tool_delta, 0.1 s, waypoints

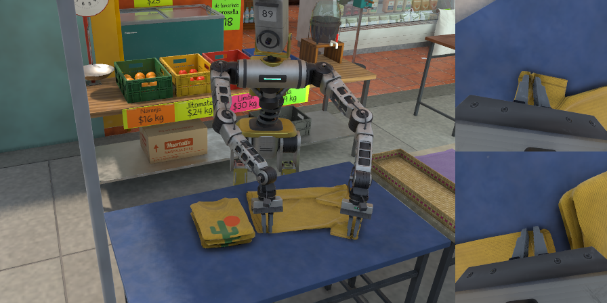R 170 1075 1349, 5 96 -29, -99 1 -14, 12. L 486 1075 1334, -10 95 -28, -94 0 33, 11. Base. Camera 1091, 1 48 88, 100 -2 0

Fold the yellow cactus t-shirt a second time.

R497496503501499501497 L499500504500500500497 B500500500
